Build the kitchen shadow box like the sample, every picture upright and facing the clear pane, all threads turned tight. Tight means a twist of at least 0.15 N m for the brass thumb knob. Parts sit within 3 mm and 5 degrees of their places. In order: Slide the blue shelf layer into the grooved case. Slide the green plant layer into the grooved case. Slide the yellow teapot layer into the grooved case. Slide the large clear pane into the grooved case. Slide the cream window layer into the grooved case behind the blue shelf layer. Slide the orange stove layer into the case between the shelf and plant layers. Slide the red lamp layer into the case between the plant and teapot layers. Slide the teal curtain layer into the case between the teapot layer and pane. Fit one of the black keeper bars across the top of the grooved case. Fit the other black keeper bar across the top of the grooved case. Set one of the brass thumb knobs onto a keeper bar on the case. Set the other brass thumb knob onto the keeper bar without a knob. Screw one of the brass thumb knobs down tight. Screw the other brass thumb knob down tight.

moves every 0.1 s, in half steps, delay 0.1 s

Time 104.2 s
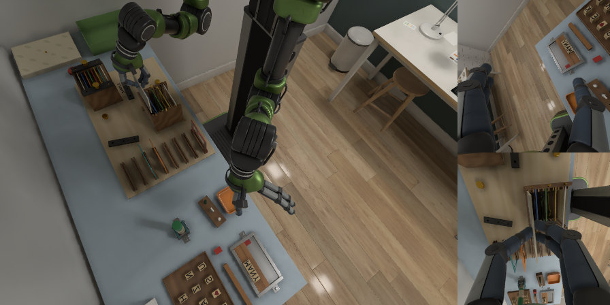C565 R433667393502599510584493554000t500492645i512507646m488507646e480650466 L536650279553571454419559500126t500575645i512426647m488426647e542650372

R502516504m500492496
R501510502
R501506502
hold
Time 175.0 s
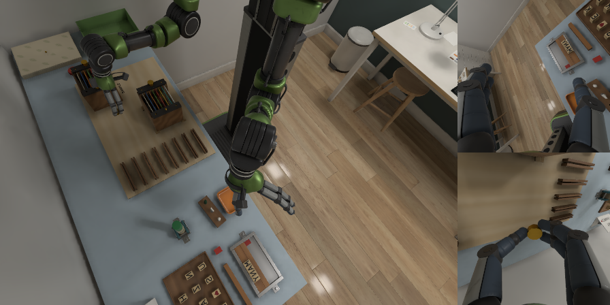C565 R408692380516586452566454441016t500482645i512515646m488516647e469648457 L536650279553571454419559500126t500575645i512426647m488426647e542650372

R602470509498392525500
R601474511501392528500
R601476513502392530500
R600478516503394533500
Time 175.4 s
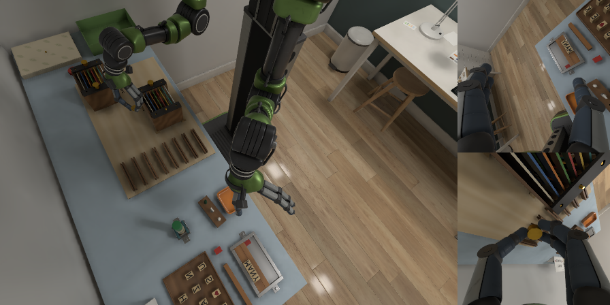C565 R426687381530590468594467496016t500482645i512515646m488516647e477650464 L536650279553571454419559500126t500575645i512426647m488426647e542650372

R598480517502394536500
R595482518502398536500
R588484517502404534500
R572488515502422530500
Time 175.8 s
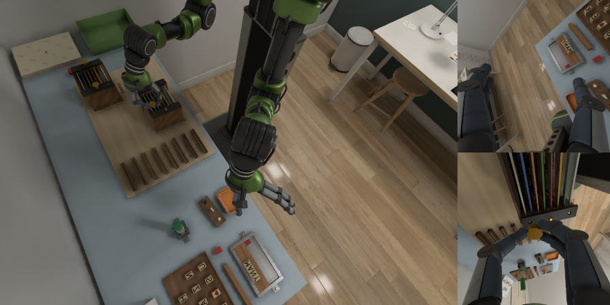C565 R444684384523596488583487554016t500482645i512515646m488516647e484650473 L536650279553571454419559500126t500575645i512426647m488426647e542650372

R553494512500442522500
R532502508498466512500
R513508505
R503510503
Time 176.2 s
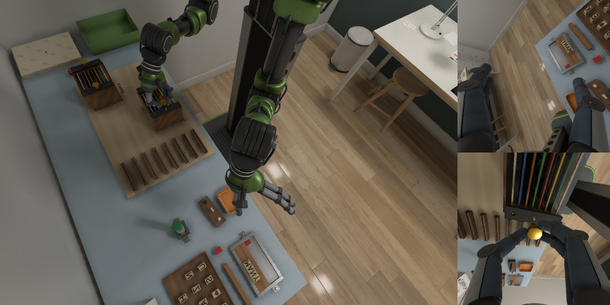C565 R452683386514599495562496579016t500482645i512515646m488516647e487650480 L536650279553571454419559500126t500575645i512426647m488426647e542650372

R502510504500500500500
hold
R501504502
R501502502
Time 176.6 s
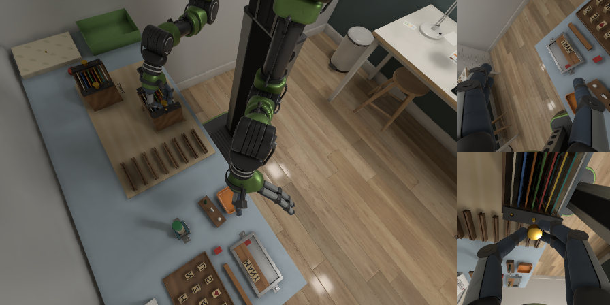C565 R452685386514599495561496579016t500482645i512515646m488516647e487650481 L536650279553571454419559500126t500575645i512426647m488426647e542650372

hold
hold
R502506504
R502512504
R502516506
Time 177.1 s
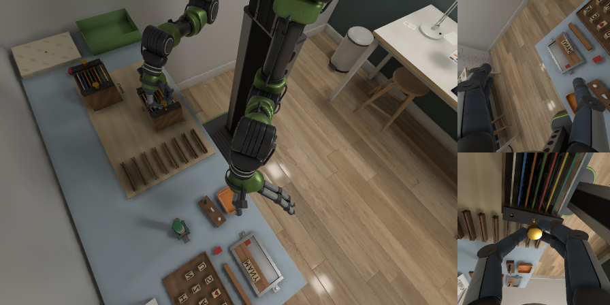C565 R452685386514599495561496579016t500482645i512515646m488516647e487650481 L536650279553571454419559500126t500575645i512426647m488426647e542650372

R502516504
R502514504
R501514502
R501512502
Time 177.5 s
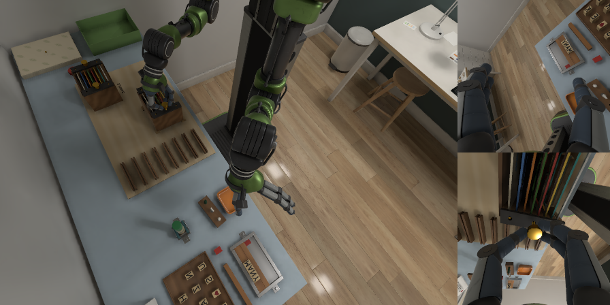C565 R452688386514599495561496579016t500482645i512515646m488516647e488650482 L536650279553571454419559500126t500575645i512426647m488426647e542650372

R501512502
R501510502
R501508502500506500500
R502504504500542500500
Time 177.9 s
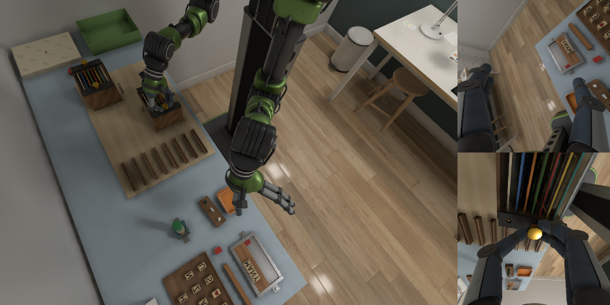C565 R452691386514599495561496579016t500482645i512515646m488516647e488650482 L536650279553571454419559500126t500575645i512426647m488426647e542650372

R502502506500580500500
R502502506500608500500
R502500506500618500500
R502500506501622502500
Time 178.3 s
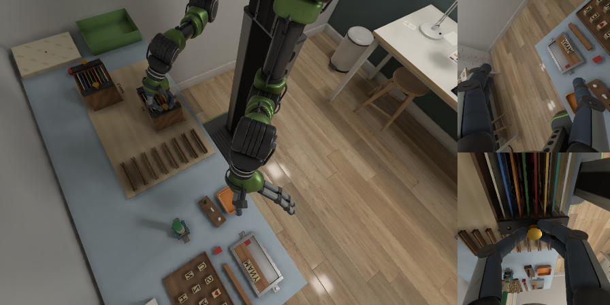C565 R452691387511599490586495550016t500482645i512514646m488515646e487650482 L536650279553571454419559500126t500575645i512426647m488426647e542650372

R504500505501624502500
R503500503501624502500
R503500503501616502500
R503500503501580502500
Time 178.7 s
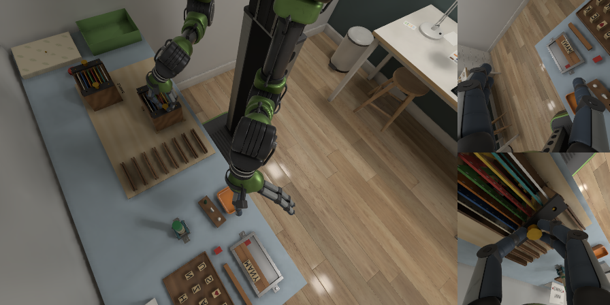C565 R453691387502599485598495479016t500482645i512514646m488515646e484650475 L536650279553571454419559500126t500575645i512426647m488426647e542650372

R501500502500542500500
hold
hold
hold
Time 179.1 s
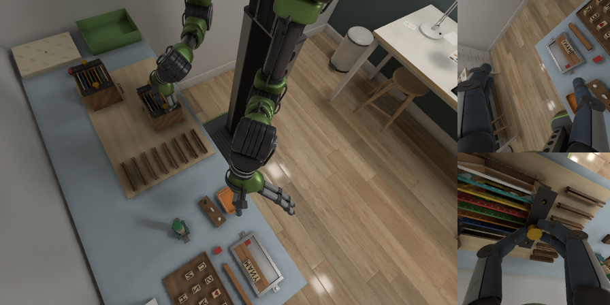C565 R453691387496599486584496446016t500482645i512514646m488515646e483650469 L536650279553571454419559500126t500575645i512426647m488426647e542650372

hold
Rt500506498i500496498m500495498
Rt500502500i500499500m500498500
R502498504t500499500i500501500m500501500
R502482504496500502500t500498500i500502500m500502500
R502466504493500503500t500496500i500503500m500503500
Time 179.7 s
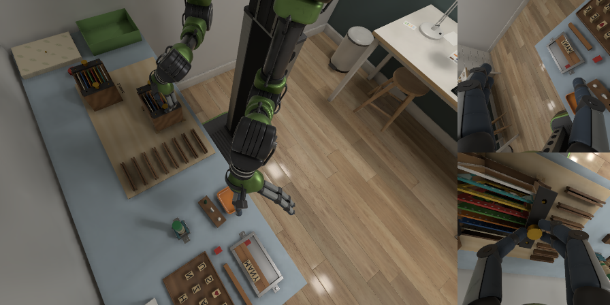C565 R453691387496599486584495445018t500481645i512516647m488516647e483650469 L536650279553571454419559500126t500575645i512426647m488426647e542650372

R502458504489500505500i500503500m500503500
R502462504491500504500t500498500i500504500m500504500
R502476504i500504500
hold
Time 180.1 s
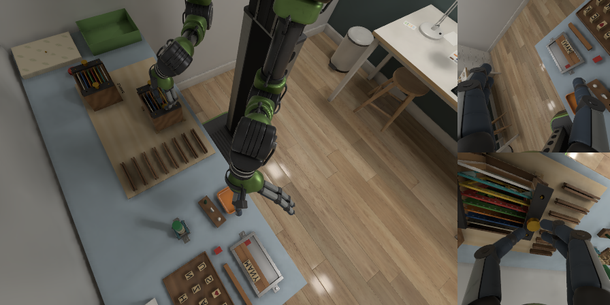C565 R453686387494598481584495446024t500478645i512518647m488519647e483650471 L536650279553571454419559500126t500575645i512426647m488426647e542650372

R501496502498498501500
Rt500499500
hold
R502500504500500500500
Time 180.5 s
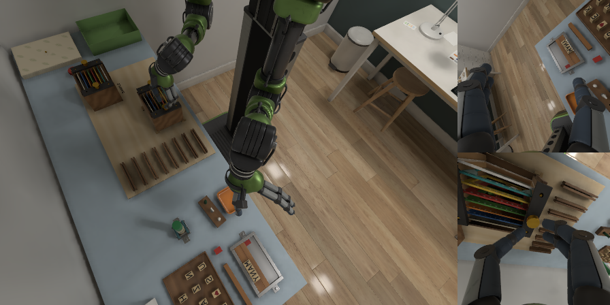C565 R453684387493598480584494446027t500478645i512522647m488522647e483650472 L536650279553571454419559500126t500575645i512426647m488426647e542650372

B495503500
B486507500
B476512500
B468517500
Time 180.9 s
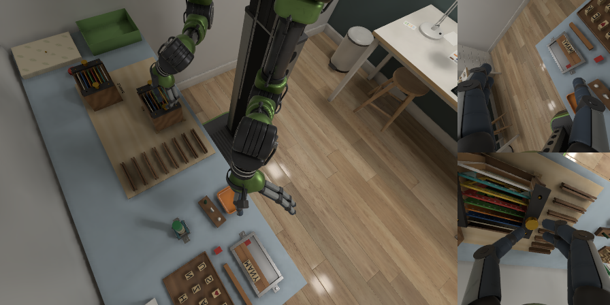C565 R455684387494598480584494446028t500477645i512522647m488522647e486650472 L537650280553571454420560500126t500575645i512426647m488426647e545650372

B460521500
R506496499 B452524500
B447527500
B444529500
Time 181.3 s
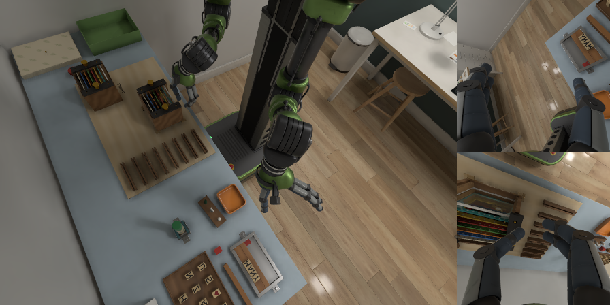C565 R475684390494598480584494446028t500477645i512522647m488522647e505650475 L558650282553571454419559500126t500575645i512426647m488426647e564650375

B442530500
B442530500
B443529500
B445528500
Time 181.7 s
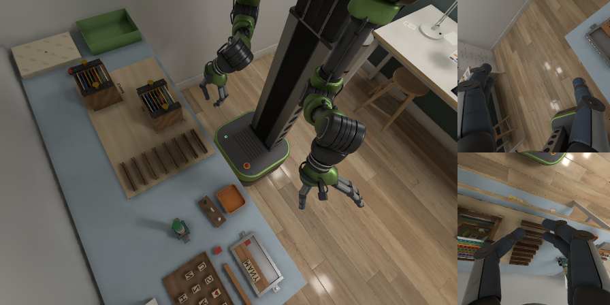C565 R503684393493598480584494446028t500477645i512522647m488522647e534650477 L586650285553571454419559500126t500575645i512426647m488426647e593650378

B449526500
B456523500
B463519500
B471515500
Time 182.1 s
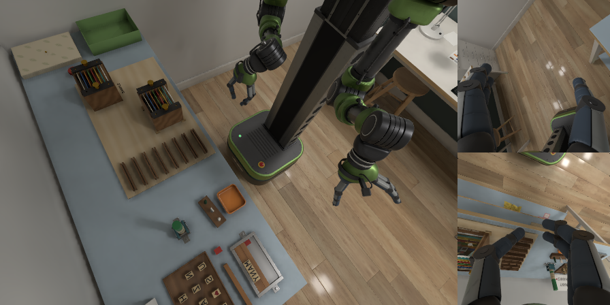C565 R529683396493598480584495446028t500477645i512522647m488522647e559650480 L612650288552572454419559500126t500575645i512426647m488426647e618650380

B480510500
B490505500
hold
hold
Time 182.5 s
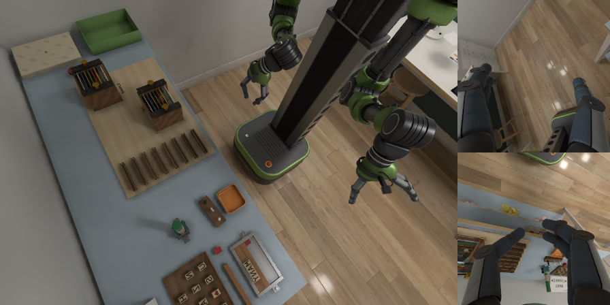C565 R540683397493598480584495446028t500477645i512522647m488522647e569650482 L623650290552572454419559500126t500575645i512426647m488426647e628650382

hold
hold
hold
hold
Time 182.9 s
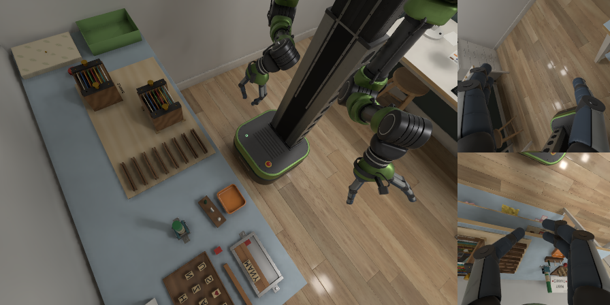C565 R538684397494598480584494446028t500477645i512522647m488522647e569650481 L621650289553571454420559500126t500575645i512426647m488426647e628650382

hold
hold
hold
hold
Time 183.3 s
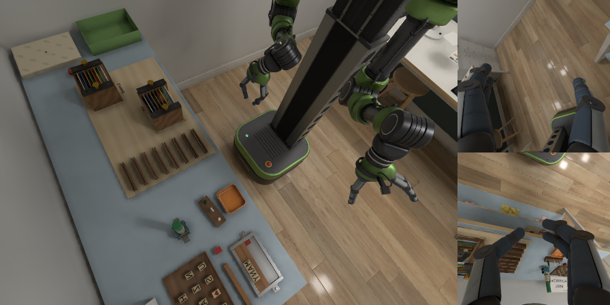C565 R539684397493598480584494446028t500477645i512522647m488522647e569650481 L622650289552571454419559500126t500575645i512426647m488426647e628650382

hold
hold
R478482500494508501500
R449468498487516499500
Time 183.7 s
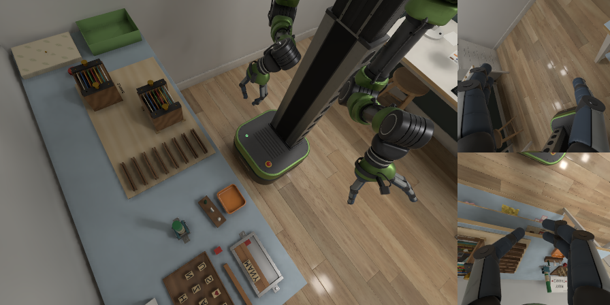C565 R538684397494598480584494446028t500477645i512522647m488522647e569650481 L621650289553571454419559500126t500575645i512426647m488426647e628650382

R414464493482526499500
R392472492482530499500
R378480489487534499500
R373486489488534498500
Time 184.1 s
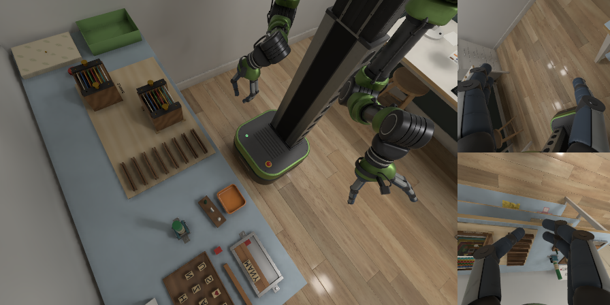C565 R526679395491596472577489437028t500477645i512522647m488522647e568650478 L621650289553571454419559500126t500575645i512426647m488426647e628650382

R371490488491532499500
R373494487493530499500
R371496488495528498500
R372498490497526497500
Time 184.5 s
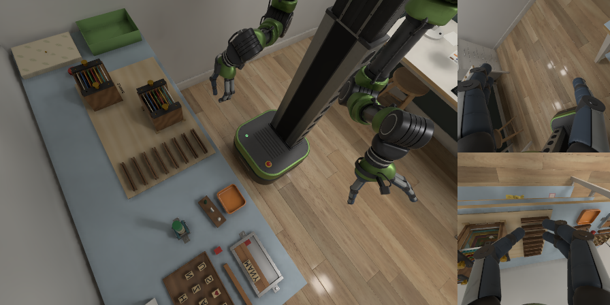C565 R503677393487594469562483424028t500477645i512522647m488522647e562649468 L621650289552571454419559500126t500575645i512426647m488426647e628650382

R371500488498524494500
R373502487499522494500
R378504489502520490500
R387506490504518490500
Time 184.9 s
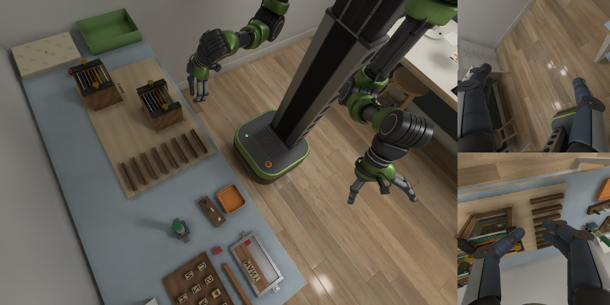C565 R480677390486594469550480415028t500477645i512522647m488522647e549645457 L621650289552571454419559500126t500575645i512426647m488426647e628650382

R401508492508516488500
R416510492510512487500
R434512493511510485500
R450514495511508485500
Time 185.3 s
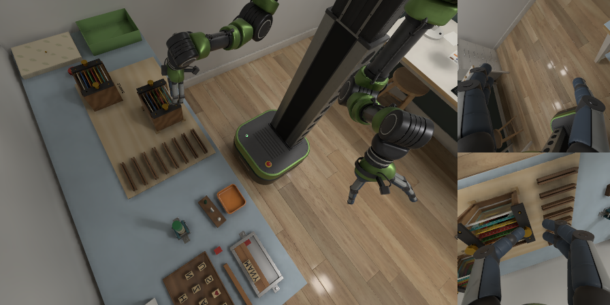C565 R462679388491596475539480410028t500477645i512522647m488522647e534636447 L621650289553571454419559500126t500575645i512426647m488426647e628650382

R466516497513506484500
R475516498514504483500
R482518499512502486500
R489522500509502490500
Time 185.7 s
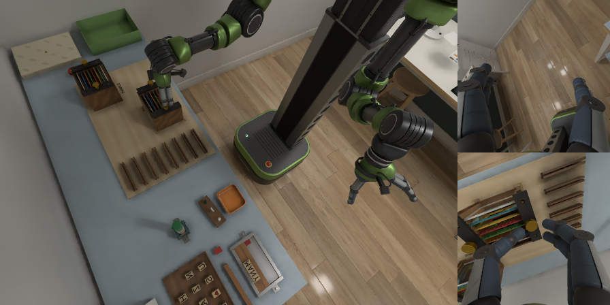C565 R454682387500598483534484407028t500477645i512522647m488522647e524627440 L621650289553571454419559500126t500575645i512426647m488426647e628650382

R494530502
R499536503
R501530502
R502520504500500500500
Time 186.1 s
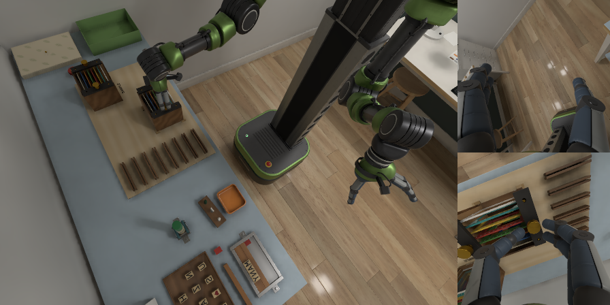C565 R452687387504599487532486406028t500477645i512522647m488522647e520622437 L621650289553571454419559500126t500575645i512426647m488426647e628650382

R501510502
R501506502
hold
hold
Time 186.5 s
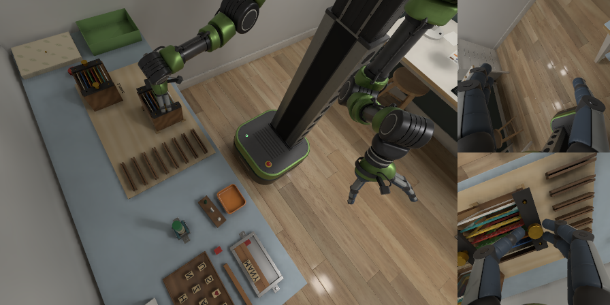C565 R453691387505599487532486406028t500477645i512522647m488522647e519622436 L621650289553571454419559500126t500575645i512426647m488426647e628650382

hold
R501498502500450500500
R500498500500402500500
R500498500500368500500
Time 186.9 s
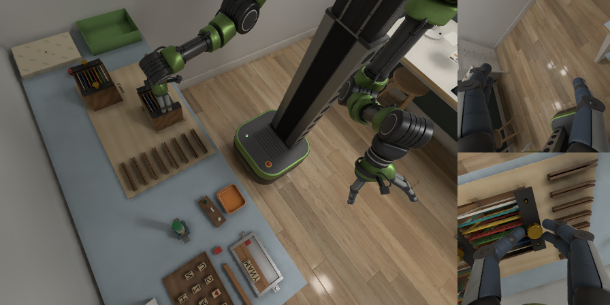C565 R452691387507599487546486413028t500477645i512522647m488522647e520622437 L621650289553571454419559500126t500575645i512426647m488426647e628650382

R500498500501360502500
R500498500501358502500
R500498500499356503500
R500498500498356501500
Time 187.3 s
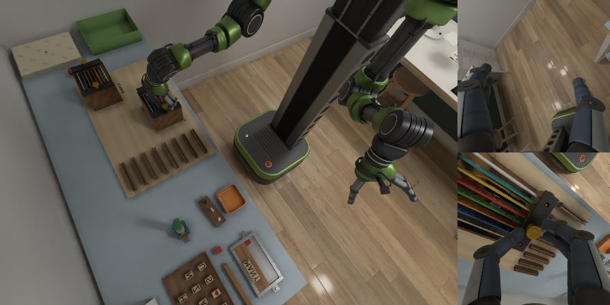C565 R453691386514599497596485477028t500477645i512522647m488522647e525629442 L621650289553571454419559500126t500575645i512426647m488426647e628650382

R500500500499366503500
R498498501499406503500
R501500502499452503500
R501498502
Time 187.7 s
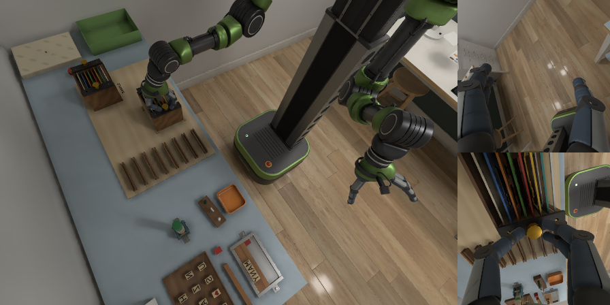C565 R452691386512599507588486546028t500477645i512522647m488522647e527633446 L621650289553571454419559500126t500575645i512426647m488426647e628650382

hold
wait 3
R500498504
hold
R502498504
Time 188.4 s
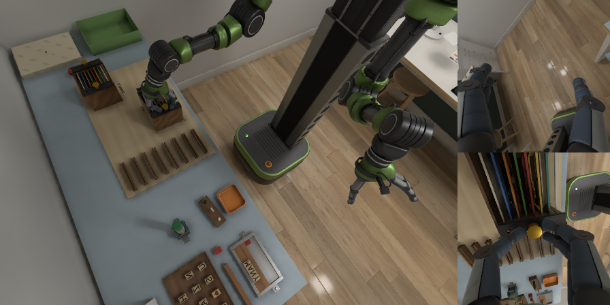C565 R452691386512599507586486549028t500477645i512522647m488522647e527633447 L621650289553571454419559500126t500575645i512426647m488426647e628650382

hold
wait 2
Rt500504500i500495500m500495500
hold
Rt500504500i500495500m500495500
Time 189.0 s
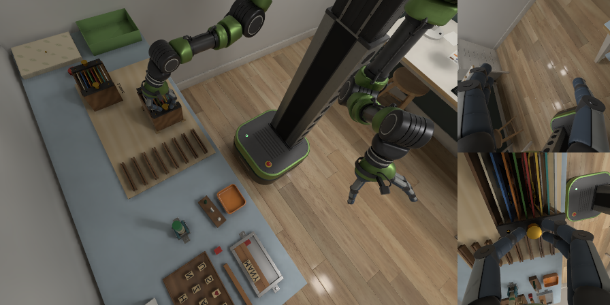C565 R452691386512599507586486548024t500478645i512520647m488520647e528633447 L621650289553571454419559500126t500575645i512426647m488426647e628650382

Rt500504500i500495500m500495500
Rt500499500i500495500m500495500
Ri500495500m500498500
Rt500503499i500498499m500498499
Rt500509497i500497498m500496498
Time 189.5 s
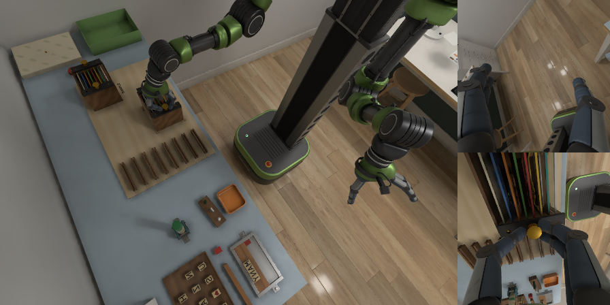C565 R453691386512599507586486548019t500479645i512515647m488515647e528633447 L621650289553571454419559500126t500575645i512426647m488426647e628650382

Rt500511496i500495497m500494497
Rt500510497
R502498504500526500500i500494498m500493498
R501498506500572500500
